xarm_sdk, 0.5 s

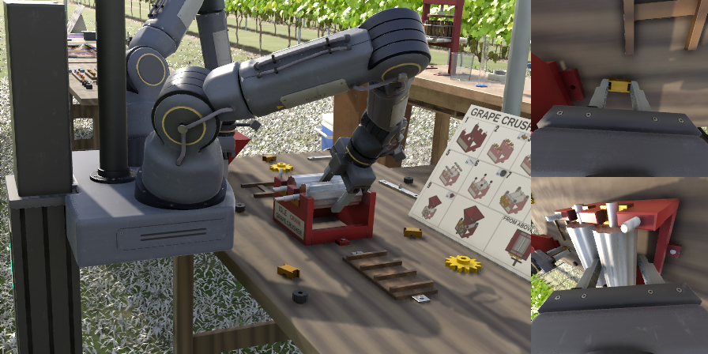R 430 -27 93, -15 58 -80, 0 -81 -58, 66. L 319 369 23, 0 0 -100, -16 -99 0, 37. Base. Camera -254 -1259 519, 38 88 -27, 92 -38 4
right.set_servo_cartesian([429.7, -27.2, 92.7, -144.0, 6.9, 5.1])
right.set_gripper_position(508)
left.set_servo_cartesian([318.9, 369.3, 22.7, -179.8, 0.2, -9.0])
left.set_gripper_position(287)
base.move(0.0, 0.0, 0.0)

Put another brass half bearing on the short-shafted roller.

right.set_servo_cartesian([445.8, -56.5, 132.4, -147.2, 3.7, 9.0])
right.set_gripper_position(510)
left.set_servo_cartesian([331.9, 346.6, 75.8, -180.1, -0.1, -8.1])
left.set_gripper_position(0)
base.move(0.1, 0.0, 0.0)
